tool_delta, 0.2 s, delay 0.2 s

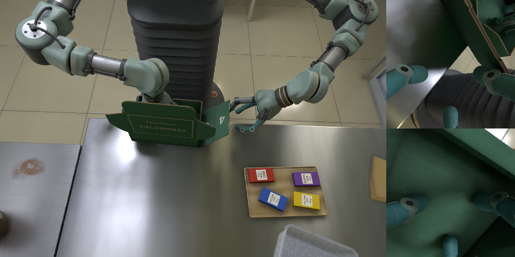R -97 772 419, 0 100 0, 9 0 100, 59, tips 0 -37 146, 33 18 147, -33 19 147. L 156 737 418, -73 69 0, -68 -72 14, 57, tips 0 36 147, 32 -18 146, -31 -18 147. Base. Camera 789, 2 89 45, 100 -2 0

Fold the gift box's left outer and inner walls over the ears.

R501502511500500500497t500501501i498503502m504499501 L504566524497500499499t500500500i500500500m500500500 B500500500
